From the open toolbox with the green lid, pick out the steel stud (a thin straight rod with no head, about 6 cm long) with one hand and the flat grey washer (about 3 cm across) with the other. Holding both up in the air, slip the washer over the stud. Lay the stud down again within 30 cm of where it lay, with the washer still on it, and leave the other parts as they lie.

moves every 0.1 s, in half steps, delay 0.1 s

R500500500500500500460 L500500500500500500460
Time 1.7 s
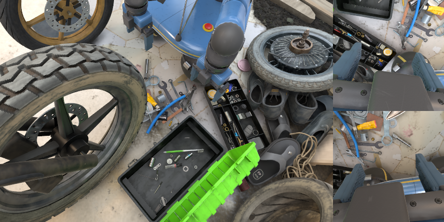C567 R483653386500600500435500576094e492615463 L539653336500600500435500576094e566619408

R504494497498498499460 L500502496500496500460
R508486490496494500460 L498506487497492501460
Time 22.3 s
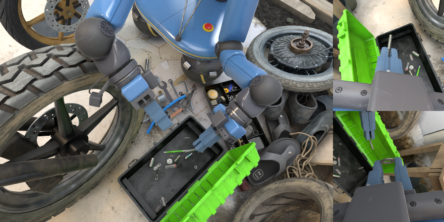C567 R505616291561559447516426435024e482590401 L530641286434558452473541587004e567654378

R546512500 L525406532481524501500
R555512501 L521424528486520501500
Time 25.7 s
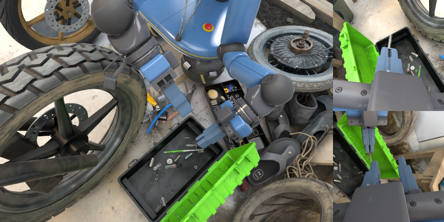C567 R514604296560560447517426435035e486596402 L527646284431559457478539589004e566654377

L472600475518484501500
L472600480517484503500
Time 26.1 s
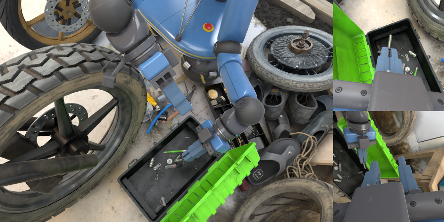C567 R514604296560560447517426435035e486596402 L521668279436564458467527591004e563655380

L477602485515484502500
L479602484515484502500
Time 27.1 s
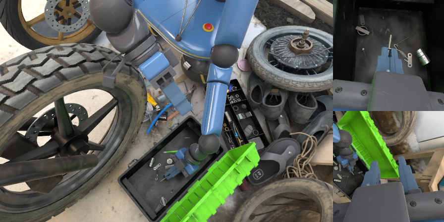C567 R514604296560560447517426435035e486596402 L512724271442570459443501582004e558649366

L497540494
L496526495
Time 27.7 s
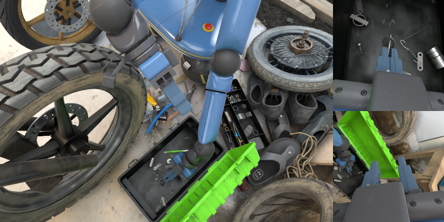C567 R514604296560560447517426435035e486596402 L511734270442571459442500581004e556643357

hold
L500500500500498500515
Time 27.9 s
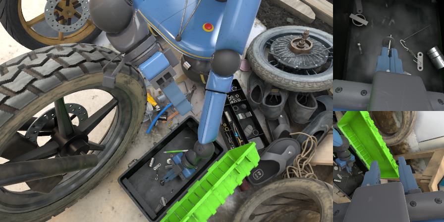C567 R514604296560560447517426435035e486596402 L511734270442570459442500581004e556643357

hold
hold
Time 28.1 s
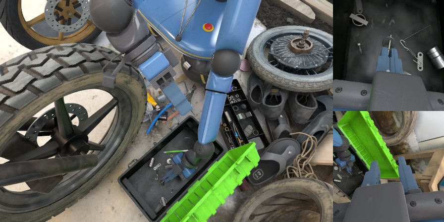C567 R514604296560560447517426435035e486596402 L511734270443570458441500581004e556643357

hold
hold
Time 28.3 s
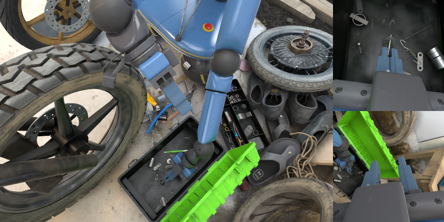C567 R514604296560560447517426435035e486596402 L511734270443570458441500581018e556643357

hold
L499494497
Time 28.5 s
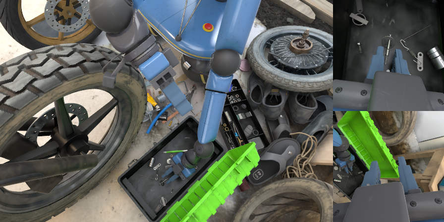C567 R514604296560560447517426435035e486596402 L511734270443570458441500581019e556643357

L499488497
L500476500
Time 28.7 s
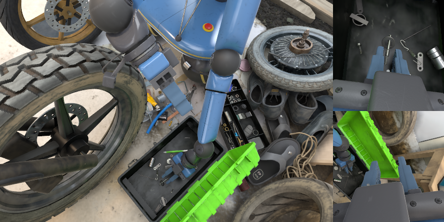C567 R514604296560560447517426435035e486596402 L511733270443570458441500581019e556644358

L499462502
L499446502500502500527
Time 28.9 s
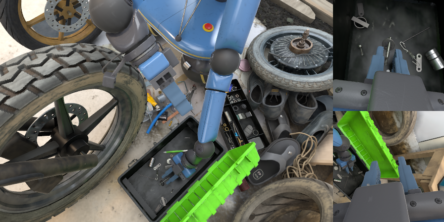C567 R514604296560560447517426435035e486596402 L511730270443571458441500581019e557647362

L496434503
L497424501500500500500
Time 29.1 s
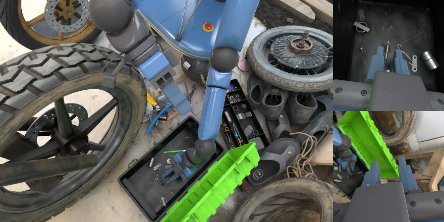C567 R514604296560560447517426435035e486596402 L510723270443571459442500581019e558649367

L497416501
L500414500
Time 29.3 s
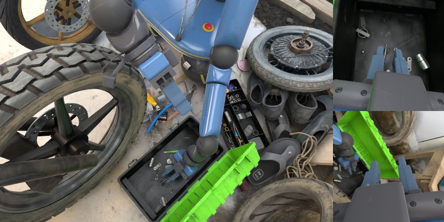C567 R514604296560560447517426435035e486596402 L510717270443571458441500581022e558650369

L503416499
L501430498
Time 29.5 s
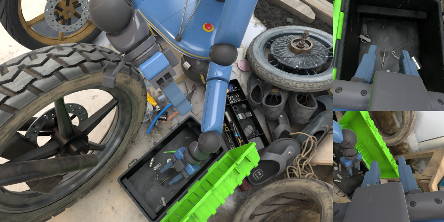C567 R514604296560560447517425435035e486596402 L510705270443571458441500581046e559652373

L501452498
L500474500
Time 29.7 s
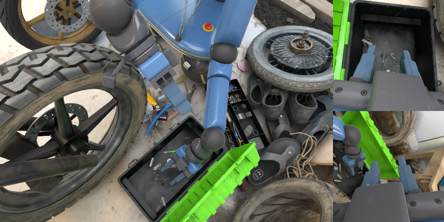C567 R514604296560560447517425435035e486596402 L511698270443571458441500581046e559652373

hold
hold
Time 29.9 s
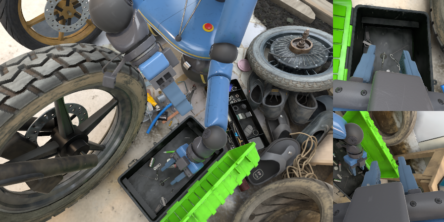C567 R514604296560560447517426435035e486596402 L511696270443571458441500581046e559652373

hold
hold
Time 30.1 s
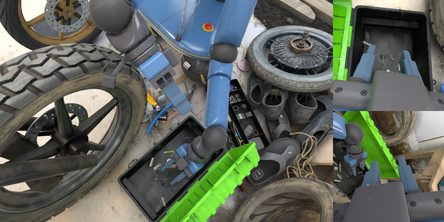C567 R514604296560560447517426435035e486596402 L511696270443571459441500581046e559652373

hold
hold
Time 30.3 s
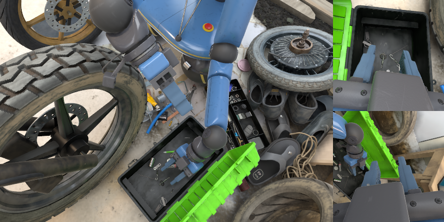C567 R514604296560560447517426435035e486596402 L511696270443571458441500581046e559652373

hold
hold
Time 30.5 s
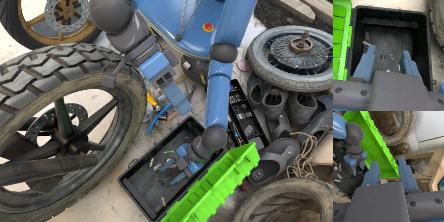C567 R514604296560560447517426435035e486596402 L511696270443571458441500581046e559652373

hold
hold
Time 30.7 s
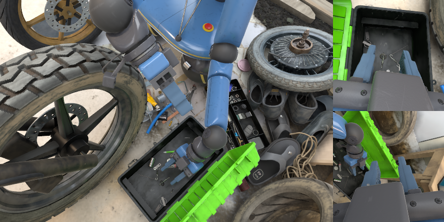C567 R514604296560560447517426435035e486596402 L511696270443571458441500581046e559652373

hold
hold
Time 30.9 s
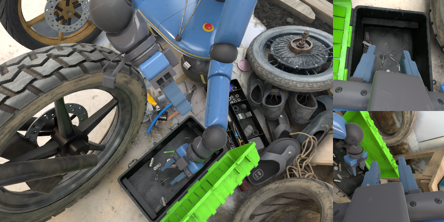C567 R514604296560560447517426435035e486596402 L511696270443571458441500581046e559652373

done
